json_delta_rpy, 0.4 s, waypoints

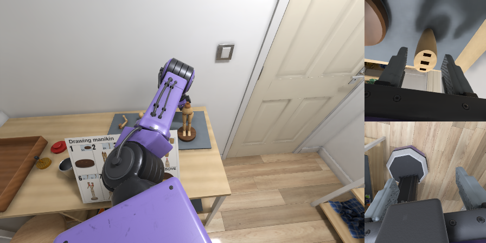R 435 -300 371, 0 0 -100, 0 -100 0, 94. L 444 660 74, 34 -16 -93, 42 91 0, 55. Base. Head 62 47. Camera 88 71 722, 32 61 -73, 88 -47 0

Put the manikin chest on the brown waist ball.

{"right": {"position": {"x": -0.4, "y": -0.7, "z": 0.3}}, "left": {"position": {"x": 4.4, "y": -2.0, "z": -12.6}, "rotation": {"roll": 0.7, "pitch": 0.1, "yaw": -0.4}}}
